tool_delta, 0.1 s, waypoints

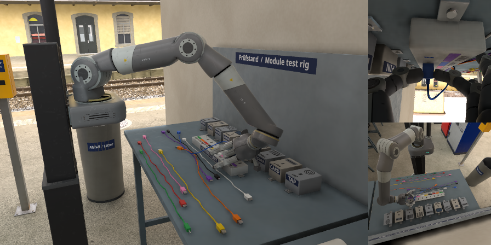R 200 500 1170, -29 60 74, -94 -1 -35, 16, tips 0 -23 157, 30 94 177, 0 16 161, -30 94 177. Base. Camera 554, -1 28 96, 100 3 0

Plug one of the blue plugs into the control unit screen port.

R498500495499500499511t500492500i500507496m500509499r500508496 B500500500
